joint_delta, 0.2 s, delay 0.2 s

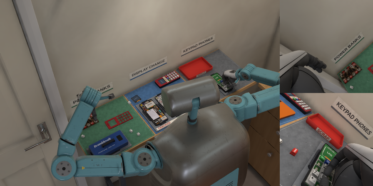R joints 86 109 -99 117 72 -32 22, 375 -509 24, 4 4 -100, 100 -7 4, 0, tips 17 35 107, 19 55 108, 7 45 62. L joints 121 69 -67 123 91 -101 52, 413 299 324, 0 0 -100, -100 0 0, 96, tips 15 12 123, 21 -106 124, 4 -106 125. Torso joints 285. Base. Camera -590 612 1551, 58 -33 -74, -53 -84 -4

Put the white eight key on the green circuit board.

R500500500500499500500502t500498500i500502500m500500500 B500500500
